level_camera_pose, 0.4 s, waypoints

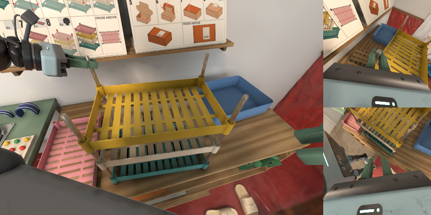R 197 163 88, -49 82 29, 51 0 86, 24. L -216 206 391, 75 42 52, 57 0 -82, 10. Base. Head 15 46. Camera 622, 0 72 70, 100 0 0
R549541272451582529551500586024 L446551348575542552557500418010 B500500500 E500500

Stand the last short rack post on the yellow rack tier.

L446555348575542552557500418000
